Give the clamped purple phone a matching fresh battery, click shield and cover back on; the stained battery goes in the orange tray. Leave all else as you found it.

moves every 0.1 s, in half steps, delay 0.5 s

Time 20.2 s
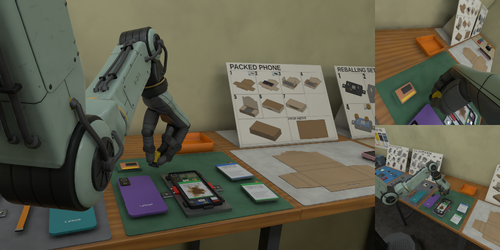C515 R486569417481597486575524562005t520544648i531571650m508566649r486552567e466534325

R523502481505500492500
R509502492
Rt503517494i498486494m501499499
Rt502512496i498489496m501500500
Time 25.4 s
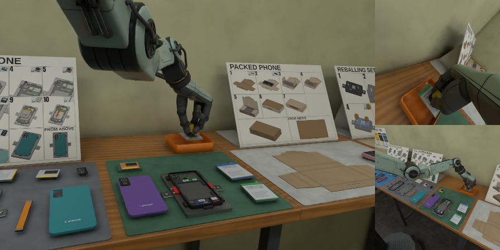C515 R505567477500600504577498564006t520544648i532572650m508567649r486552568e473502367

R498534501t501508498i498492497
R500530500t501509497i498490496
R500522500t502512496i497489496m500498499
R501516497502500499500m500499499
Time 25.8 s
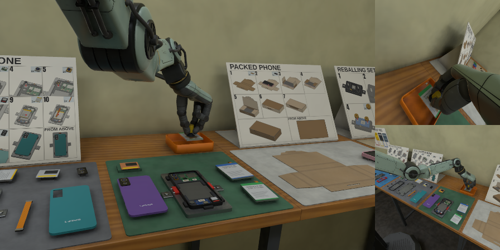C515 R505568477500600504577497564007t520544648i531572651m508567649r486552568e473502367

R501512494511500507500t502511497
R505514490520500516500t502513496m500498499
R509514487524500520500t502517494i498486495m500496499
R509514485525500522500t503521492i497484494m500495498
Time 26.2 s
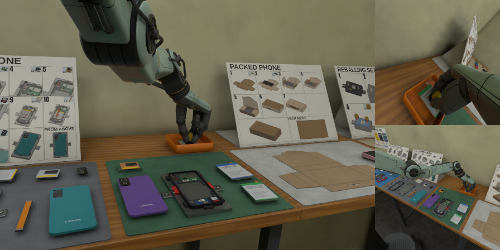C515 R505575477500600504577498564007t520543648i531571650m508567650r486552568e473500369

R509514485527500524500t503522492m500495498
R509514485527500524500t502521492
R509516485527500524500i497483494
R509516487525500522500
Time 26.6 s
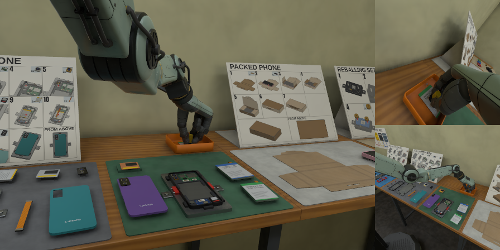C515 R505576477493599514577496564006t520544648i531572650m508566649r486552568e474505364

R505514490516500514500t502522492i497482493m500496499
Rt502521492
Ri496483493m500496499
Rt501519493i496484494m500497500
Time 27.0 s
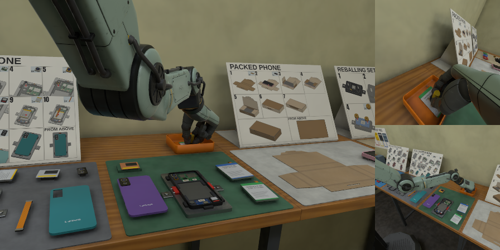C515 R507576476476591534577496564005t520544648i531572650m508565648r486552568e478516352

R501510497t501518494m500498500
R503486489492502498500t501517494i496485494
R506458480486502492500
R515442464485500488500t502515495i496486495m500498499
